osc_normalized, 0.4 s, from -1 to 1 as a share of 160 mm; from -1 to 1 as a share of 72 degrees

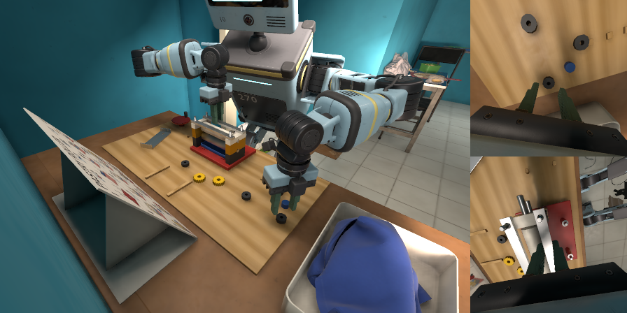R 393 -28 135, 0 1 -100, -98 18 0, 17. L 602 312 64, 0 0 -100, -74 67 0, 39. Base. Camera 1002 401 470, -72 -42 -55, -51 86 2

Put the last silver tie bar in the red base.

[0.000, 0.000, -0.007, 0.000, 0.000, 0.000, 0.42, 0.000, 0.000, 0.000, 0.000, 0.000, 0.000, 0.29, 0.000, 0.000, 0.000]
